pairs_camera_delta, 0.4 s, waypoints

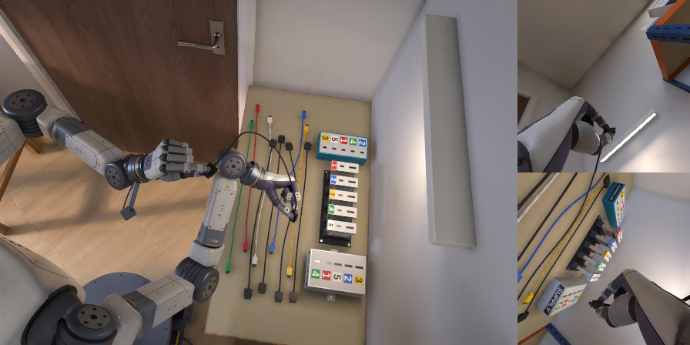R 90 108 1059, 45 89 6, 76 -42 50, 0, tips 13 38 124, 18 55 126, 6 44 63, -10 41 57, -22 41 51. L -115 -6 823, 100 6 2, -4 29 96, 0, tips 17 -38 124, 17 -56 126, 7 -45 63, -10 -43 56, -22 -41 51. Base. Camera 2000, 4 -40 -91

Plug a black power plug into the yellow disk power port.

R: position x=+58 y=-45 z=+1 rotation rx=+9.0 ry=-8.7 rz=-12.4 thumb thumb_x=+4 thumb_y=+23 thumb_z=-10 index index_x=+3 index_y=-23 index_z=-11 middle middle_x=+0 middle_y=+0 middle_z=+0 ring ring_x=+0 ring_y=+2 ring_z=-1 little little_x=+1 little_y=-1 little_z=+0 | L: position x=+17 y=-25 z=+38 rotation rx=+10.1 ry=-5.1 rz=-1.6 thumb thumb_x=+4 thumb_y=-22 thumb_z=-9 index index_x=+3 index_y=+23 index_z=-11 middle middle_x=+0 middle_y=+0 middle_z=+0 ring ring_x=+0 ring_y=+0 ring_z=+0 little little_x=+0 little_y=+0 little_z=+0
